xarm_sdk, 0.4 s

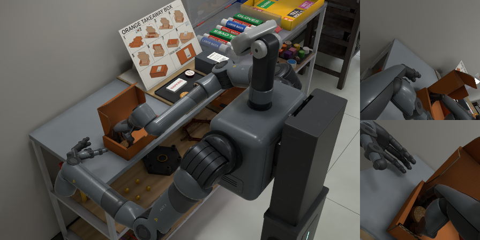R 593 41 821, 0 0 -100, 100 2 0, 43, tips 17 17 123, 26 74 124, 6 78 125, -15 71 121. L 624 157 882, -11 -99 -11, -96 8 26, 96, tips 17 12 122, 29 -105 124, 6 -106 125, -18 -106 121. Base. Camera -379 865 2002, 49 -59 -65, -78 -62 -2
right.set_servo_cartesian([593.1, 41.0, 821.4, -179.9, 0.3, 91.2])
right.set_gripper_position(382)
right.move_thumb(17.0, 16.6, 123.5)
right.move_index(26.0, 74.0, 124.4)
right.move_middle(5.6, 78.4, 124.8)
right.move_ring(-14.7, 70.6, 121.1)
left.set_servo_cartesian([623.9, 156.7, 882.2, 112.4, -73.9, -27.9])
left.set_gripper_position(850)
left.move_thumb(16.6, 11.6, 122.0)
left.move_index(29.0, -105.2, 123.7)
left.move_middle(5.6, -106.1, 124.8)
left.move_ring(-17.9, -105.8, 121.4)
base.move(0.0, 0.0, 0.0)

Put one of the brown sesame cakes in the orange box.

right.set_servo_cartesian([593.2, 41.0, 845.1, -179.9, 0.2, 91.2])
right.set_gripper_position(425)
right.move_thumb(16.8, 13.6, 123.6)
right.move_index(26.0, 76.2, 124.6)
right.move_middle(5.6, 81.6, 124.9)
right.move_ring(-14.7, 73.7, 121.1)
left.set_servo_cartesian([623.9, 156.6, 882.3, 112.6, -74.0, -28.2])
left.move_thumb(16.7, 11.8, 122.0)
left.move_index(28.6, -105.3, 123.7)
left.move_middle(5.6, -106.3, 124.8)
left.move_ring(-18.1, -105.7, 121.5)
